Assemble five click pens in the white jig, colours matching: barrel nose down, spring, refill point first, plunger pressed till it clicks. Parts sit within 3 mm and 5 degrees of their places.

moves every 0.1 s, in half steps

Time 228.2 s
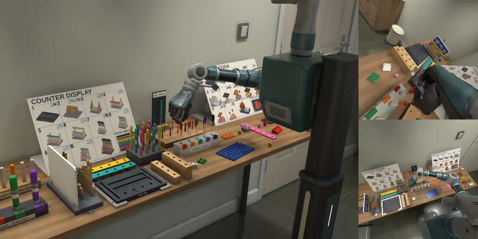C522 R510664640491599505446499416005t518532606i518559608m507544572r490540565l478539558e603625677

R500496497t500501500m499500502l500500501
R497484500r500500501
R492472506
R478476525499508498500
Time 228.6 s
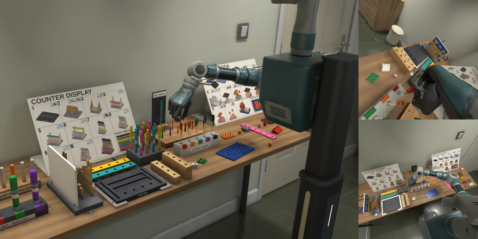C522 R509661641491599505446499416005t518533606i518561608m506543574r490540566l478539559e602623677

R466486541498518497500
R460496550498528497500
R460502550498532497500e483486497
R462506547498534497500
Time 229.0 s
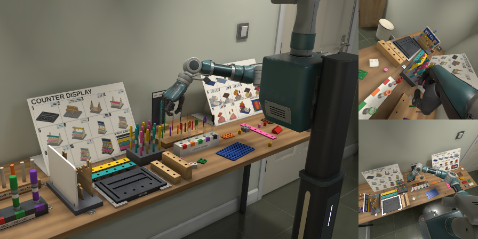C522 R501660652495600504431499427005t518533606i518561608m506543574r490540566l478539559e598620676

R464506543498534497500
R466508541496534498500
R467508543496536498500
R465512544497534495500
